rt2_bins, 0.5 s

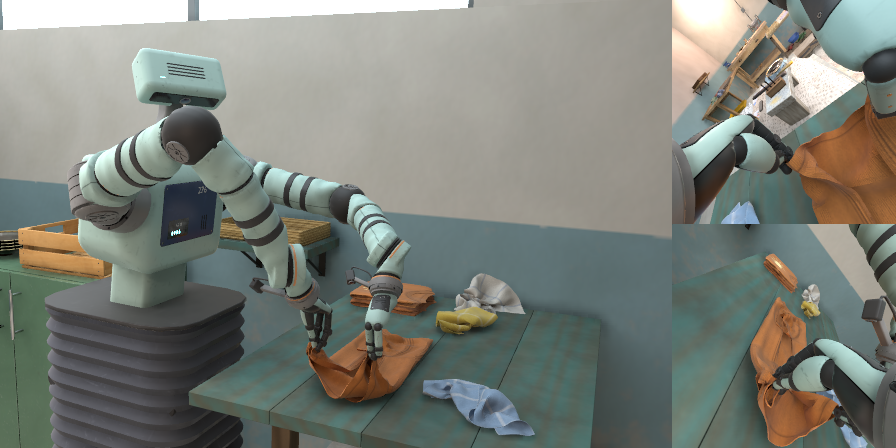R 442 -59 892, 0 0 -100, 29 96 0, 0, tips 12 39 105, 19 42 106, 4 37 105. L 564 -61 892, 0 0 -100, -24 97 0, 0, tips 11 -50 98, 17 -33 102, 4 -31 100. Base. Camera 944 -1110 1324, -40 90 -16, 91 41 3

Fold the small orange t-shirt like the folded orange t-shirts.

0 122 152 155 127 128 142 255 128 128 128 128 128 128 128 128 128 136 153 155 129 129 118 255 128 128 128 128 128 128 128 128 128 128 128 128
